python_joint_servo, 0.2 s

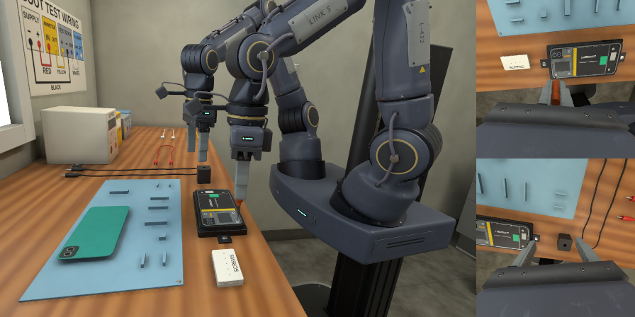R joints -25 30 1 100 -22 61 30, 432 -69 913, 0 -1 -100, 14 -99 1, 80. L joints -61 30 -61 112 7 53 163, 394 166 904, 0 0 -100, -27 -96 0, 14. Torso joints 437. Camera 550 571 1085, -33 -90 -27, -94 32 7
right.servo_j([-0.433, 0.523, 0.020, 1.740, -0.383, 1.067, 0.525])
right.gripper.move(0.080)
left.servo_j([-1.064, 0.523, -1.058, 1.963, 0.130, 0.931, 2.851])
left.gripper.move(0.014)
torso.move(0.437)

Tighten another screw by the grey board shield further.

left.servo_j([-1.062, 0.531, -1.057, 1.964, 0.139, 0.926, 2.826])
left.gripper.move(0.000)
